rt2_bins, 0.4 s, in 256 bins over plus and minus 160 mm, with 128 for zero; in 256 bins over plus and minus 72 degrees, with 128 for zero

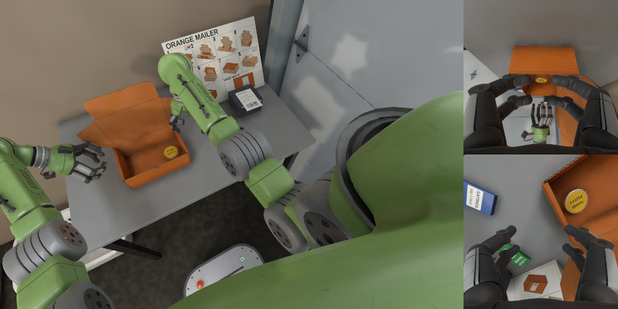R 595 -127 924, 0 0 -100, 49 87 0, 77, tips 19 -47 147, 18 46 146, -18 47 147, -18 -46 147. L 592 192 923, 0 -64 -77, 100 -1 0, 26, tips 18 21 131, 18 -21 130, -18 -21 130, -18 21 130. Base. Camera 94 -31 1550, 45 -24 -86, -47 -88 0

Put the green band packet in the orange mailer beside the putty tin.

0 146 63 126 129 128 185 98 128 128 128 128 128 128 128 128 128 128 128 128 128 128 128 128 128 128 201 128 128 128 128 128 128 128 128 128 128 128 128 128 128 128
